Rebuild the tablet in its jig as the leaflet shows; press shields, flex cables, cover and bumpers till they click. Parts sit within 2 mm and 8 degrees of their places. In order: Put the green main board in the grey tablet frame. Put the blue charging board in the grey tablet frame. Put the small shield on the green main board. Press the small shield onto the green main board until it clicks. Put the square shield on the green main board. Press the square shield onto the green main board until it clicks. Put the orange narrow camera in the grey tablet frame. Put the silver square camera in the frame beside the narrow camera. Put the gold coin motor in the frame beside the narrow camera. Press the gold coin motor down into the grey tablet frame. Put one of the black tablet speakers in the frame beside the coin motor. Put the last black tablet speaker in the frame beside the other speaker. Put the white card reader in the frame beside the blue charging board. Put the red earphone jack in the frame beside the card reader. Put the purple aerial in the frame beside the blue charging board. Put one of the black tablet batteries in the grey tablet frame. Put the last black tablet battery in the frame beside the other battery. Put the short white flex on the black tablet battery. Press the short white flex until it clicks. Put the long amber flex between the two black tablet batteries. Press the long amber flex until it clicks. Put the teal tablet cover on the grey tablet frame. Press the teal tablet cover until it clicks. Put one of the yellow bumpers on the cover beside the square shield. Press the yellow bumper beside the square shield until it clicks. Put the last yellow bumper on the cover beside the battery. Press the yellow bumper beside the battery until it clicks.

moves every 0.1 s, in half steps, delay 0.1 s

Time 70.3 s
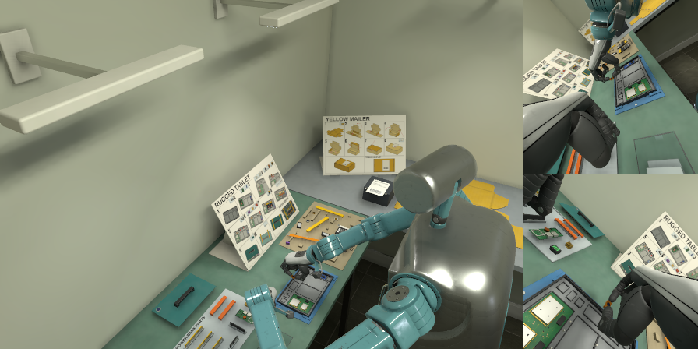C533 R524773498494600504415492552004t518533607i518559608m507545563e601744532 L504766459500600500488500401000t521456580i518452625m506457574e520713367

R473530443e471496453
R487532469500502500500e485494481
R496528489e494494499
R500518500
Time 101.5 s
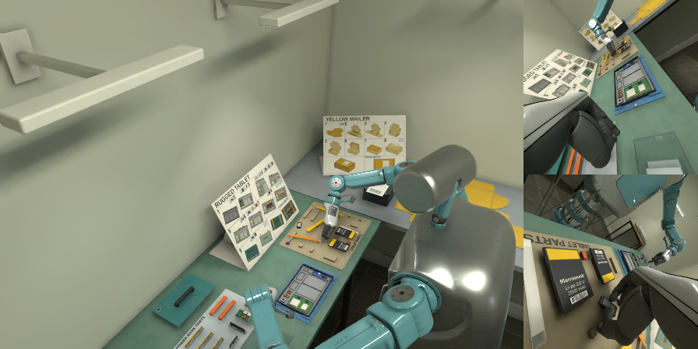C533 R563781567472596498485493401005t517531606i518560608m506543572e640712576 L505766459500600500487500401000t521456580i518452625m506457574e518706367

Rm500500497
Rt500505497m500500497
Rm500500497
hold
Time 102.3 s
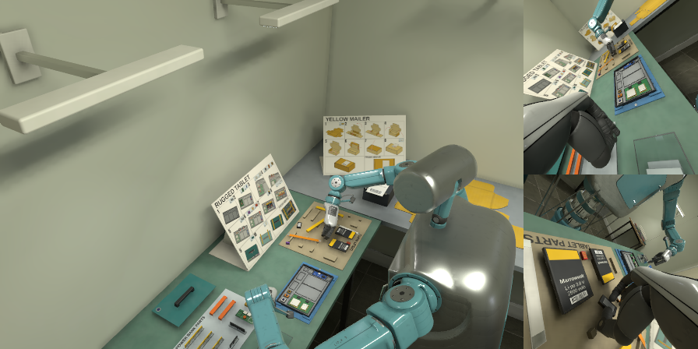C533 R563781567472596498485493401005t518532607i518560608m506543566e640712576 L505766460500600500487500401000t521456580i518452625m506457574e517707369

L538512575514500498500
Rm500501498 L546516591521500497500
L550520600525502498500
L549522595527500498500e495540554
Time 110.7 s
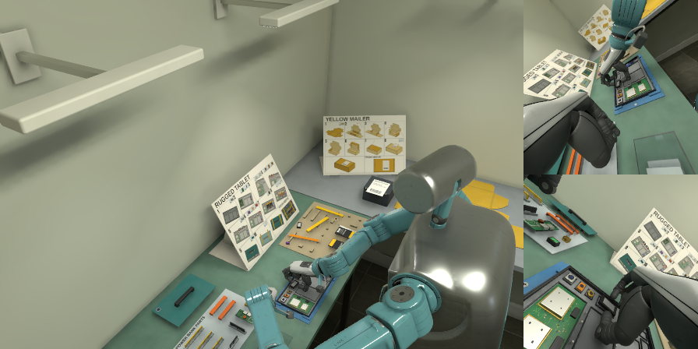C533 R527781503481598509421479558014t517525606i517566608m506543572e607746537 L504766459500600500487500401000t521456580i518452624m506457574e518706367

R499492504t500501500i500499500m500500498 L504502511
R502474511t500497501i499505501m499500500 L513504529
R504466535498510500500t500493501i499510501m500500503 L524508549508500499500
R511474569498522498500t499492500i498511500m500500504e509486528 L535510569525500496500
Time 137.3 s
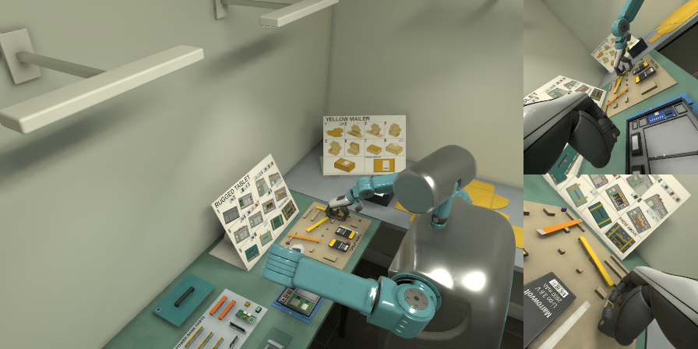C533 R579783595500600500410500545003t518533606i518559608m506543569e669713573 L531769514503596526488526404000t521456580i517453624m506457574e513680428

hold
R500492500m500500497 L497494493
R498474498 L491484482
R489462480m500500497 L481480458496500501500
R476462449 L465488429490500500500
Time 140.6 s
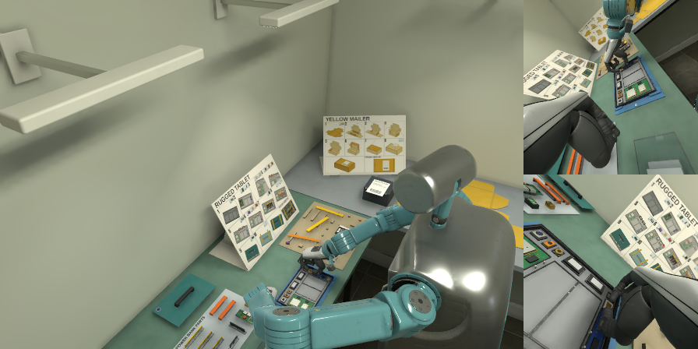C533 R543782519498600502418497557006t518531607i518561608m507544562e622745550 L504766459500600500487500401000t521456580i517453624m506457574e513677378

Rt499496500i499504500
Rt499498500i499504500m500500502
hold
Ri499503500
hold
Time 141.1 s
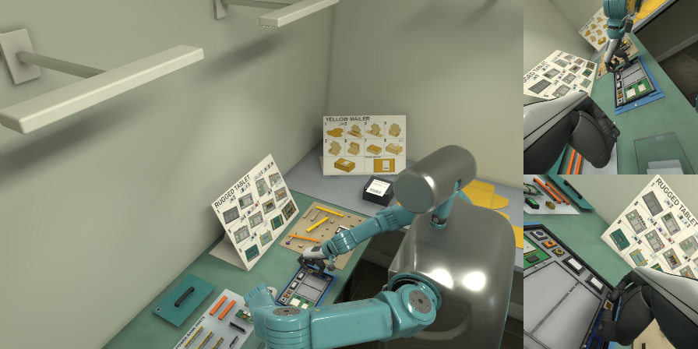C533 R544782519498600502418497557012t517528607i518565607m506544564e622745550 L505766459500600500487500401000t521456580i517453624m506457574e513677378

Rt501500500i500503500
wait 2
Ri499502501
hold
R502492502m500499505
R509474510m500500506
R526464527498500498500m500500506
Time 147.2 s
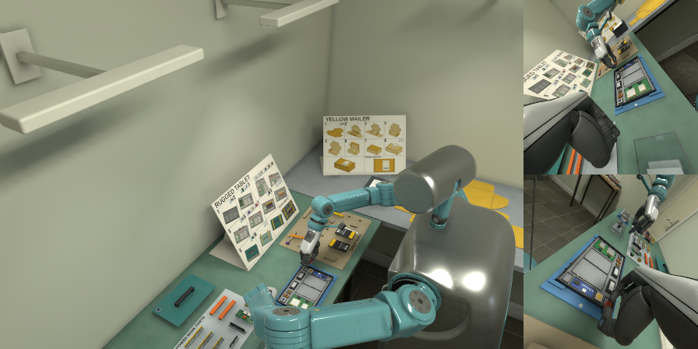C533 R541776523506600507440510420004t518532607i518559608m507544563e617726563 L504766459500600500487500401000t521456580i517453624m506457574e513677378

R484526487500482502500
R496524497
R500514500
hold
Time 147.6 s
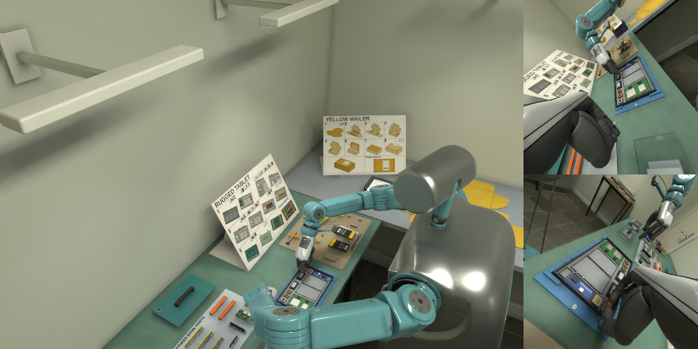C533 R539780521505600507447509416004t518532607i518559608m507544563e614728561 L504766459500600500487500401000t521456580i517453624m506457574e513677378

R500500500
hold
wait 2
R498502500499498496500t500504498m500501499
R498504500497496491500t500503498i501495498
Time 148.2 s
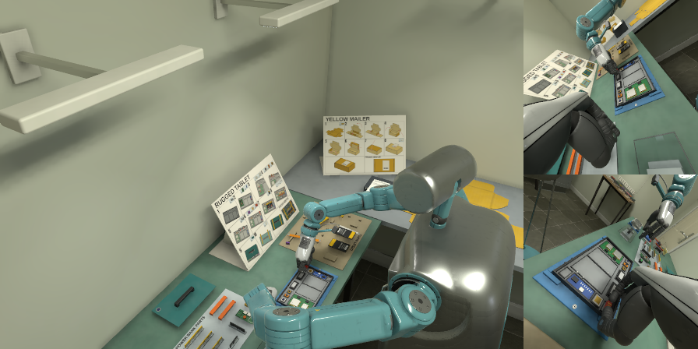C533 R539780521505600507447509416004t518532607i518559608m507544563e614728560 L504766459500600500487500401000t521456580i517453624m506457574e513677378

R498506502497498493500i501496498m500501500
R500506502497500495500t500502499i501497499m500500501
R500504500498500498500t500501499i500499499
Rt500499500i500501500m500499500
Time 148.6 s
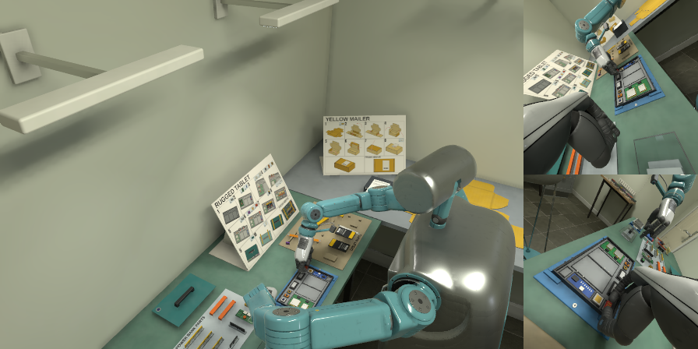C533 R539781521510599505448509415004t518532607i519559608m507545563e612728559 L504766459500600500487500401000t521456580i517453624m506457574e513677378

Rt500498500
Rt500497500i500502500m500500499
Rt500496501i499503500
Rt500495501i499504500
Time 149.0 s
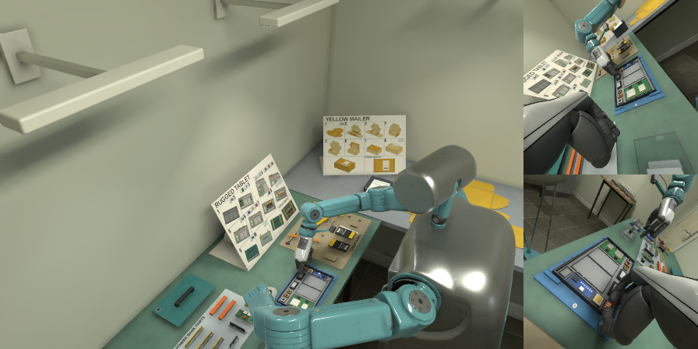C533 R539781521510599505448510415007t518531606i518560608m507545563e612728559 L504766459500600500487500401000t521456580i517453624m506457574e513677378

Rt499495501
Ri500502500
Rt500497500
Ri500501500
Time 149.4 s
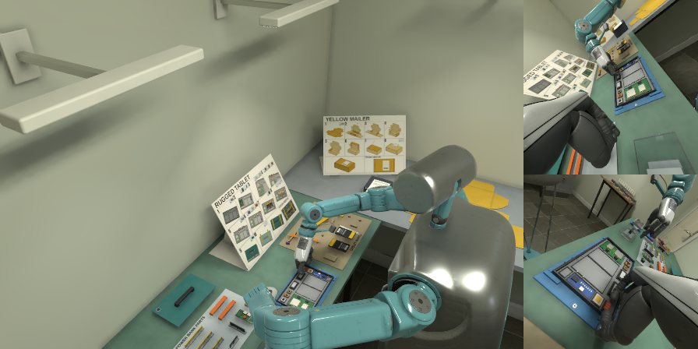C533 R539781521510599506448510415013t518526607i518564608m507545562e612728559 L504766459500600500487500401000t521456580i517453624m506457574e513677378

Ri500501500
hold
Rt500499501
Rt500500501
hold
R500492502i499503500m500499505
R497474508t499500500i499502500m500498507
R490464521501512504500t500501500i500501500m500499508
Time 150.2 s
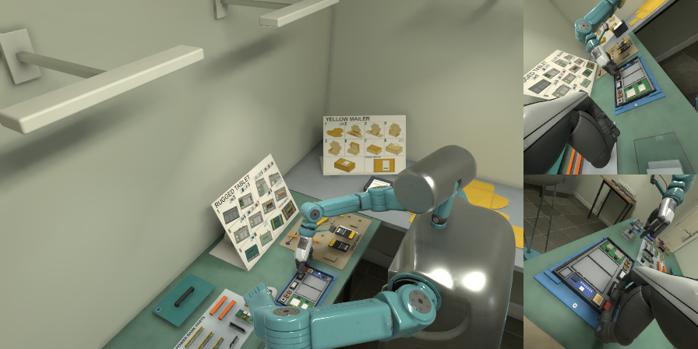C533 R539780522510599506448510415014t518525607i517566608m507544565e612727560 L504766459500600500487500401000t521456580i517453624m506457574e513677378

R485472538505530509500t499502499m500500506
R480484556506546513500m500500505
R477490567510556516500
R474494573511564516500t500501500
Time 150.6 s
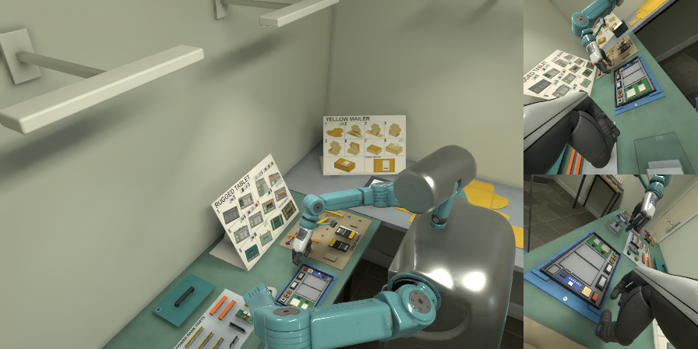C533 R535775531505600507429508430012t517527606i518566608m507543573e618726564 L504766459500600500487500401000t521456580i517453624m506457574e513677378

R473498575514568514500
R474500573518568513500
R473502564520568512500m500500501
R476504557521568510500e486510487
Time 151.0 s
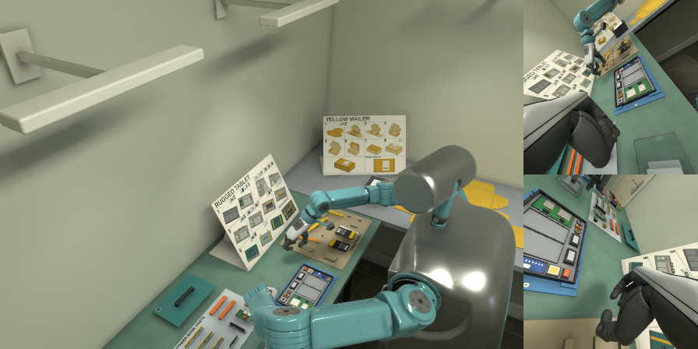C533 R529774547500598518404505472012t517528607i518566608m507543574e621727565 L504766459500600500487500401000t521456580i517453624m506457574e513677378

R478504549521566508500e475510482
R481506541519560505500
R484508532518552501500
R491508519514538500500
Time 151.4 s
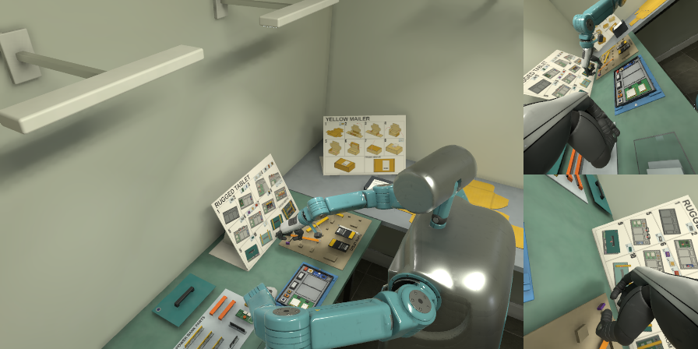C533 R525775557506595529402501518011t517528607i518566608m507543574e615729560 L504766459500600500487500401000t521456580i517453624m506457574e513677378

R495504507
hold
hold
hold
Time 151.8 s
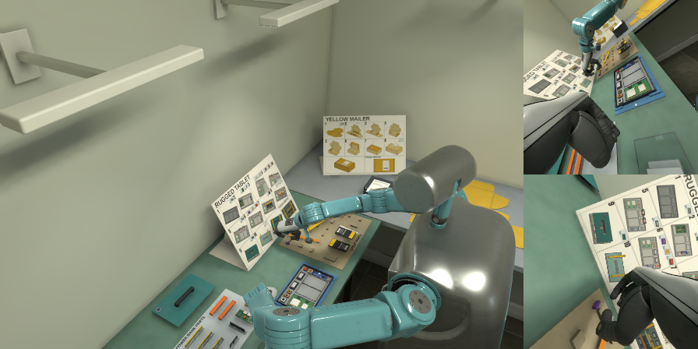C533 R524776559510594533405500530011t517528607i518566608m507543574e613730558 L504766459500600500487500401000t521456580i517453624m506457574e513677378

R499506496513502494500
R497512493526504490500
R495518491534502490500
R497518493534500490500
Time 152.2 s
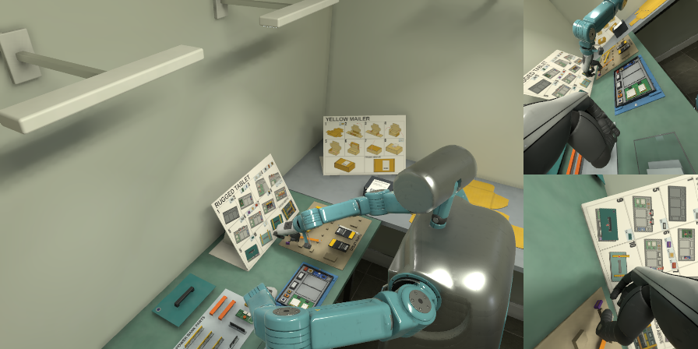C533 R524778558515587546405500531011t517528607i518566608m507543574e608731555 L504766459500600500487500401000t521456580i517453624m506457574e513677378

R499518496530500489500
R499516496526500492500
R498512498515500496500
R500510498
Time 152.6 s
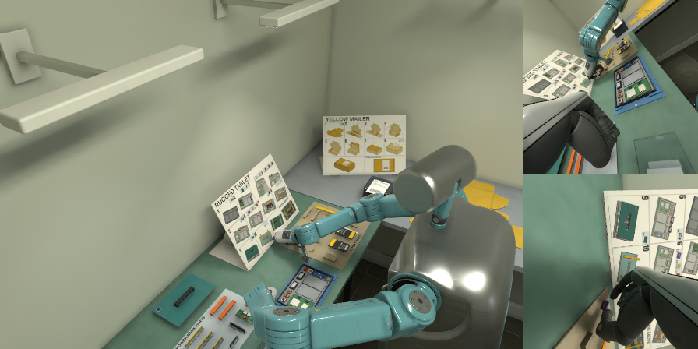C533 R524781558520577561405500531011t517528607i518566608m507543574e604732550 L504766459500600500487500401000t521456580i517453624m506457574e513677378

hold
hold
hold
Rt500505500i500495500
hold
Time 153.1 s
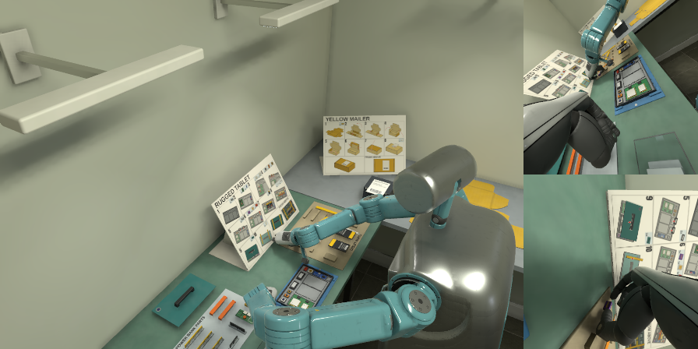C533 R524781558520577561405500531010t517528607i518565608m507543574e604732550 L504766459500600500487500401000t521456580i517453624m506457574e513677378

Ri500495500
Ri501495500
Ri501495500
Rt500498499i500499499
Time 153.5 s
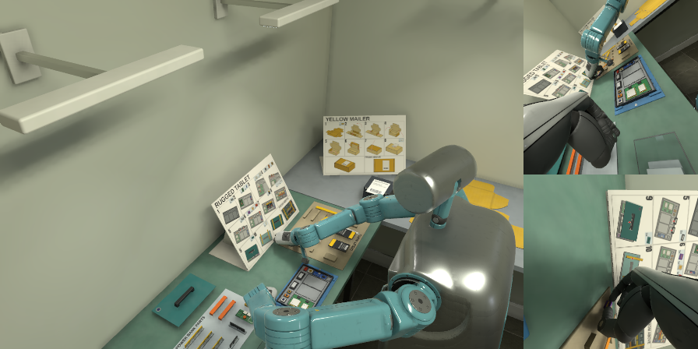C533 R524781558520577561405500531004t517532607i518560609m507543574e604732550 L504766459500600500487500401000t521456580i517453624m506457574e513677378

Rt500500498i500498498m500500498
Rt501504497i501497497m500500497
Ri501496498
Rt501505498i501495498m500500497
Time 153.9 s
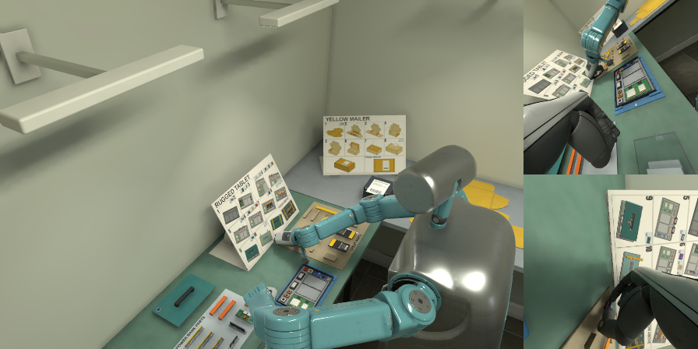C533 R524781558520577561405500531003t518533605i519560607m507543572e604732550 L504766459500600500487500401000t521456580i517453624m506457574e513677378

Rm500500497
Rt500502499i500496498m500500497
Rt500501500i500497499m500500497
Rm500500497
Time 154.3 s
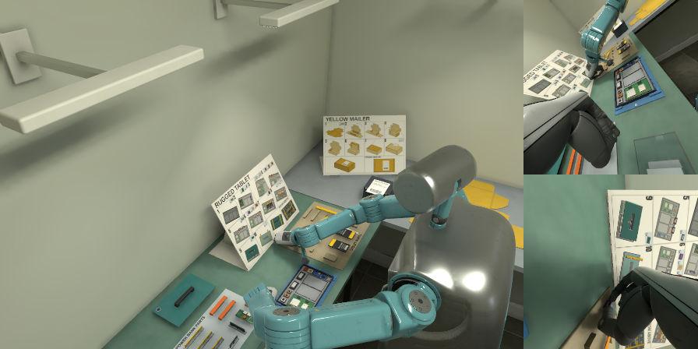C533 R524781558520577561405500531003t518533606i518560608m507543568e604732550 L504766459500600500487500401000t521456580i517453624m506457574e513677378

R500492502496498501500m500501498
R502482502489492502500
R511478498477482504500
R520482491466472507500e560484555
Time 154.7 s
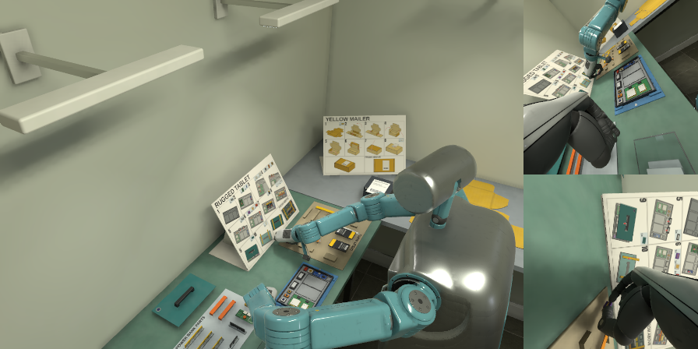C533 R524779558515582556403501525004t518533606i518560608m507544566e608731554 L504766459500600500487500401000t521456580i517453624m506457574e513677378

R531486485460464507500i501496498
R540486480459458505500
R549490476457452501500t500502499i501495498m500500499
R553494472458450497500t500503498m500500498
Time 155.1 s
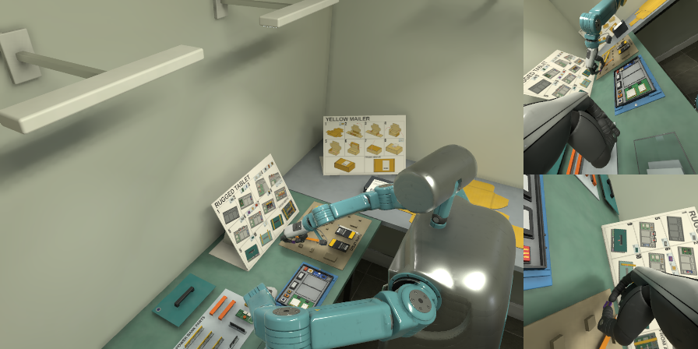C533 R532776553499595532400501496004t518533606i518559608m507544566e624727566 L504766459500600501487501401000t521456580i517453624m506457574e513677378

R556498469457448493500t500504498i501494497m500500497
R554500469457448489500
R552502470460450485500m500501498
R547506471461452481500
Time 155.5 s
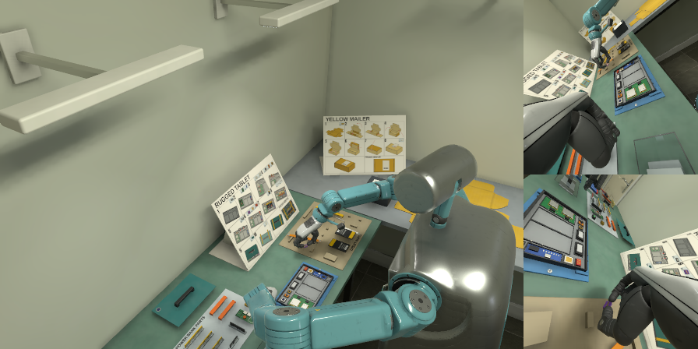C533 R543777545500600503408501460004t518533606i518559608m507544563e634722571 L504766459500600500487500401000t521456580i517453624m506457574e513677378

R541508474461454479500
R534512479463456478500
R523516486468464474500
R512516490472472475500
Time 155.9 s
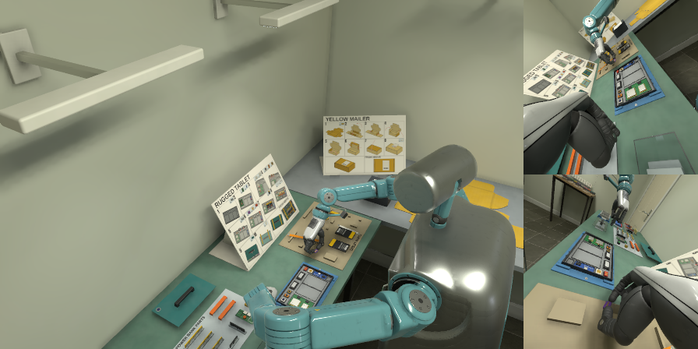C533 R551779540519596480425501434004t518533606i518559608m507545563e629724569 L504766459500600500487500401000t521456580i517453624m506457574e513677378

R505518493482484485500
R503522496493494493500t500503498i501495497
R502516500t500501499i500498499
Rt500499500i500501500
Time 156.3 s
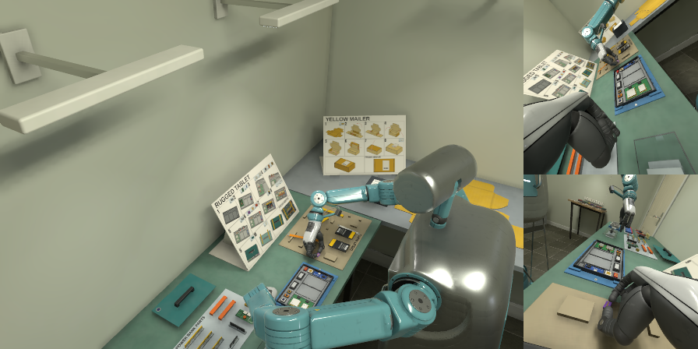C533 R552782539527592474430500428004t518533606i518559608m507545563e623726566 L504766459500600500487500401000t521456580i517453624m506457574e513677378

Rt500498500
Rt500497500i500502500
Rt500497500i500504500m500500501
Rt499496500i499507500m500499505
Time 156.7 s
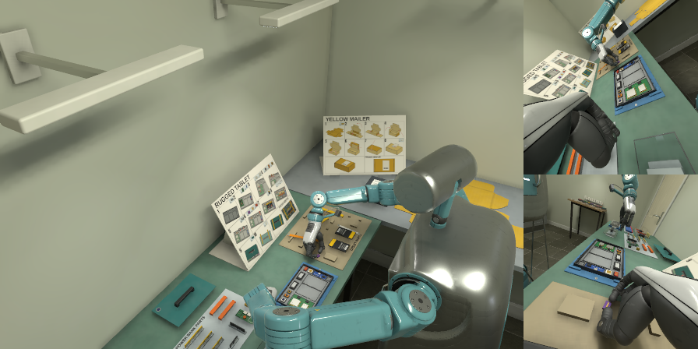C533 R552782539527593474430501429008t518530606i518561608m507545563e623726566 L504766459500600500487500401000t521456580i517453624m506457574e513677378

Rm500499506
Rm500500506
Ri500501499m500500506
Rm500499505
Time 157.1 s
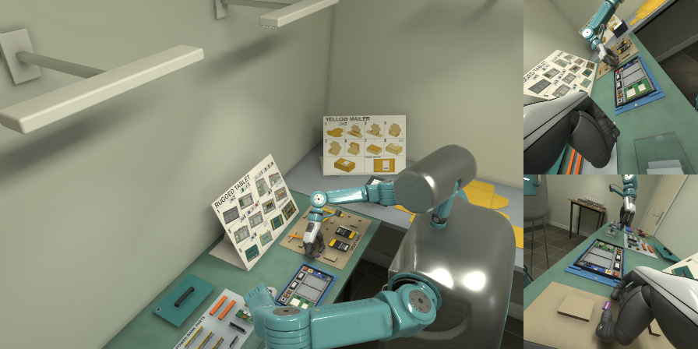C533 R552782539527593474430501429013t517527606i517567608m507544570e623726566 L504766459500600500487500401000t521456580i517453624m506457574e513677378

hold
Rm500500502
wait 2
R502500498516502511500
R503500496535504522500
